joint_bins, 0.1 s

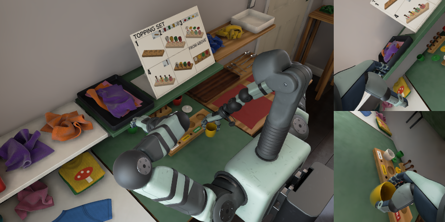R joints 123 61 21 116 12 7 -83, 448 -269 98, -1 0 -100, 82 57 -1, 53, tips 13 7 104, 18 71 106, 4 75 105, -11 71 102. L joints 151 40 65 136 72 8 3, 453 157 389, 25 0 -97, -97 1 -25, 81, tips 12 8 104, 18 -86 105, 3 -87 105, -10 -87 103. Torso joints 770. Base. Camera -126 573 1165, 54 -49 -69, -68 -73 -1

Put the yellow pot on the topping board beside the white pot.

120 115 135 120 127 129 139 122 128 128 128 128 128 128 128 128 128 128 128 128 128 128 128 128 128 128 128 255 128 128 128 128 128 128 128 128 128 128 128 128 128 128 128 128
